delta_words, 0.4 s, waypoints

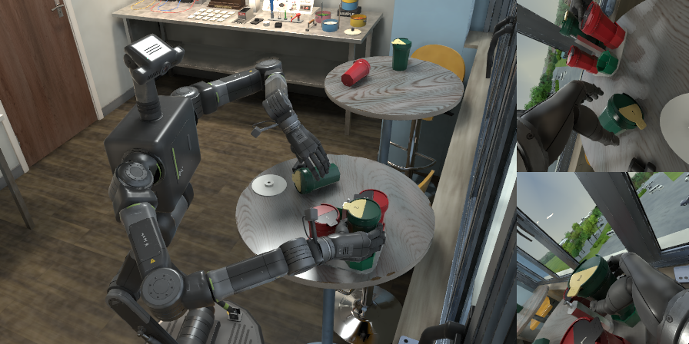R 214 834 905, 40 26 88, 91 -2 -41, 64, tips 14 7 124, 21 87 125, 4 86 125, -13 85 122, -28 83 110. L 109 881 1230, 30 94 15, -45 0 89, 92, tips 15 7 124, 21 -101 125, 4 -100 125, -13 -101 122, -28 -100 105. Base. Camera 2014, -3 59 81, 100 6 0

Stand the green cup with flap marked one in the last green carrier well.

R down 11 away 1 tipaway 0 close 15t501526497i500485499m500492499r501495500 L right 4 down 15 away 3 tipaway 0 close 1t500500500i500501500m500500500r500500500l500500500
